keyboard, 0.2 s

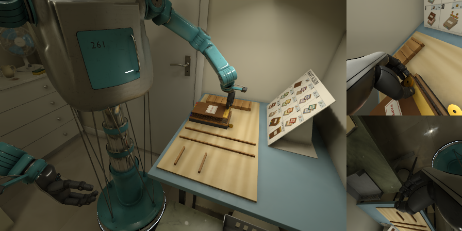R -230 424 293, 100 2 -4, -2 100 4, 24, tips 15 27 124, 21 67 125, 5 66 125. L 303 449 842, 0 100 0, -46 0 -89, 30, tips 15 -24 124, 24 -69 125, 6 -69 125. Base. Camera 540, 0 52 85, 100 1 0

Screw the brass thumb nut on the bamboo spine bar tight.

L> x6 thumb 1 -3 0 index 0 4 0 middle 0 4 0
